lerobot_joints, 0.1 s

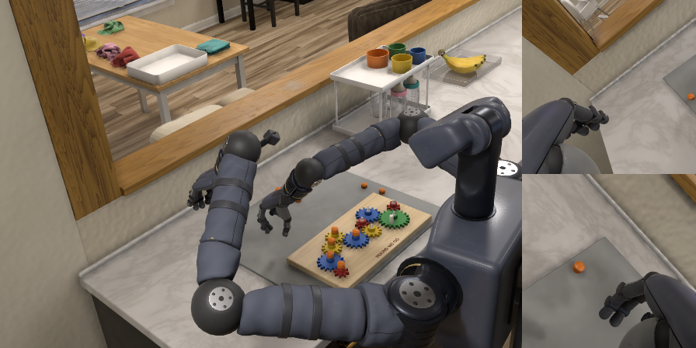R joints 92 34 -97 99 -123 66 -112, 603 -98 75, -1 0 -100, 99 11 -1, 35, tips 15 22 125, 23 71 125, 6 72 125, -10 40 66, -21 39 60. L joints 104 42 -68 104 77 -95 51, 540 159 320, 0 0 -100, -99 13 0, 96, tips 15 12 123, 21 -106 124, 4 -106 125, -13 -107 122, -28 -104 102. Torso joints 718. Base. Camera -274 998 1109, 55 -66 -52, -80 -59 -10
{"right_j1.pos": 92.0, "right_j2.pos": 34.3, "right_j3.pos": -97.4, "right_j4.pos": 99.4, "right_j5.pos": -123.2, "right_j6.pos": 66.5, "right_j7.pos": -112.4, "right_grip.pos": 36, "right_thumb_x.pos": 14.7, "right_thumb_y.pos": 21.9, "right_thumb_z.pos": 124.8, "right_index_x.pos": 23.3, "right_index_y.pos": 71.4, "right_index_z.pos": 125.1, "right_middle_x.pos": 6.2, "right_middle_y.pos": 71.5, "right_middle_z.pos": 125.4, "right_ring_x.pos": -9.9, "right_ring_y.pos": 39.8, "right_ring_z.pos": 65.9, "right_little_x.pos": -21.5, "right_little_y.pos": 39.1, "right_little_z.pos": 59.6, "left_j1.pos": 103.8, "left_j2.pos": 42.4, "left_j3.pos": -68.0, "left_j4.pos": 103.5, "left_j5.pos": 77.3, "left_j6.pos": -95.5, "left_j7.pos": 50.8, "left_grip.pos": 100, "left_thumb_x.pos": 15.1, "left_thumb_y.pos": 12.0, "left_thumb_z.pos": 123.1, "left_index_x.pos": 21.1, "left_index_y.pos": -105.7, "left_index_z.pos": 124.2, "left_middle_x.pos": 4.0, "left_middle_y.pos": -106.2, "left_middle_z.pos": 125.3, "left_ring_x.pos": -12.5, "left_ring_y.pos": -106.9, "left_ring_z.pos": 121.5, "left_little_x.pos": -28.1, "left_little_y.pos": -104.4, "left_little_z.pos": 102.2, "t1.pos": 718.1, "forward.pos": 0.0, "left.pos": 0.0, "turn_left.pos": 0.0}

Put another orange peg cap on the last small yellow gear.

{"right_j1.pos": 90.0, "right_j2.pos": 26.6, "right_j3.pos": -97.1, "right_j4.pos": 86.5, "right_j5.pos": -121.2, "right_j6.pos": 60.6, "right_j7.pos": -120.4, "right_grip.pos": 36, "right_thumb_x.pos": 14.9, "right_thumb_y.pos": 21.9, "right_thumb_z.pos": 124.8, "right_index_x.pos": 23.3, "right_index_y.pos": 71.4, "right_index_z.pos": 125.0, "right_middle_x.pos": 6.2, "right_middle_y.pos": 71.6, "right_middle_z.pos": 125.3, "right_ring_x.pos": -9.9, "right_ring_y.pos": 39.9, "right_ring_z.pos": 66.0, "right_little_x.pos": -20.9, "right_little_y.pos": 39.1, "right_little_z.pos": 59.0, "left_j1.pos": 103.8, "left_j2.pos": 42.4, "left_j3.pos": -67.9, "left_j4.pos": 103.5, "left_j5.pos": 77.3, "left_j6.pos": -95.5, "left_j7.pos": 50.8, "left_grip.pos": 100, "left_thumb_x.pos": 15.1, "left_thumb_y.pos": 12.0, "left_thumb_z.pos": 123.1, "left_index_x.pos": 21.1, "left_index_y.pos": -105.7, "left_index_z.pos": 124.2, "left_middle_x.pos": 4.0, "left_middle_y.pos": -106.2, "left_middle_z.pos": 125.3, "left_ring_x.pos": -12.5, "left_ring_y.pos": -106.9, "left_ring_z.pos": 121.5, "left_little_x.pos": -28.1, "left_little_y.pos": -104.4, "left_little_z.pos": 102.2, "t1.pos": 718.1, "forward.pos": -0.1, "left.pos": 0.0, "turn_left.pos": 0.0}
